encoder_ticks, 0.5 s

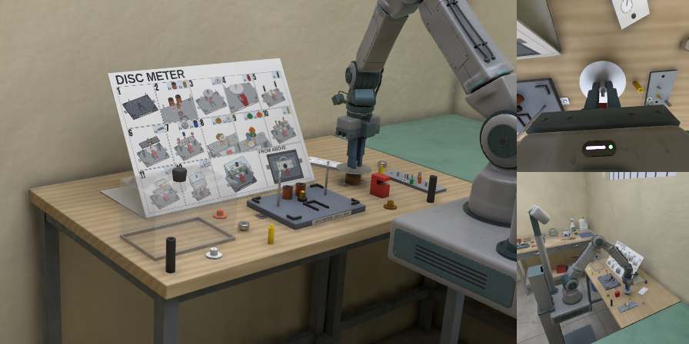R joints -8 38 -21 108 21 38 -26, 547 -75 58, 0 -1 -100, -1 -100 1, 13. Torso joints 556. Base. Camera -737 1322 631, 73 -61 -31, -63 -78 5
1960,2480,1806,3274,2286,2479,1755,13,556,0,0,2048

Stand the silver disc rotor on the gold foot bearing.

1889,2400,1758,3277,2253,2556,1811,9,556,0,0,2048
